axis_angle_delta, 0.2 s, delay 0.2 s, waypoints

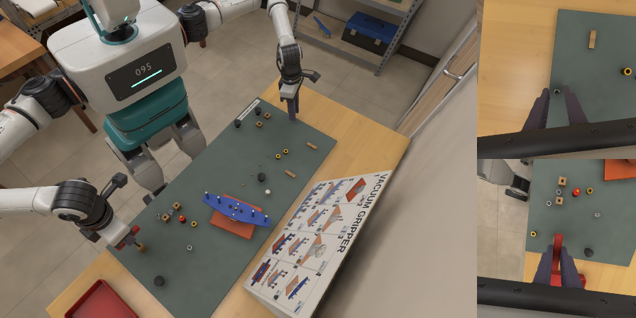R 428 -297 148, 0 0 -100, 98 19 0, 15. L 392 419 49, 19 9 -98, 42 -91 0, 30. Base. Camera 774 -196 863, -39 33 -86, 67 74 -2

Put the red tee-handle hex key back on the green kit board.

right position: -0.1 -0.1 -1.0; rotation: 0.19 -0.81 -0.56 0.1; gripper: 0.0
left position: 0.0 0.0 0.0
base: 0.0 0.0 0.0
